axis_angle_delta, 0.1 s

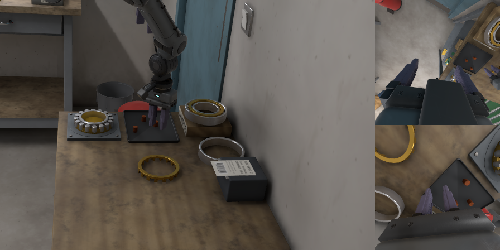R 383 -375 918, 0 0 -100, -62 79 0, 28. L 462 -30 1123, 0 0 -100, 0 -100 0, 94. Base. Camera -242 -1711 1726, 42 77 -48, 90 -43 10

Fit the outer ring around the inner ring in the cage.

right position: 4.2 -3.3 -0.1; rotation: -0.02 0.01 1.00 1.5
left position: 0.0 0.0 0.0
base: 0.0 0.0 0.0
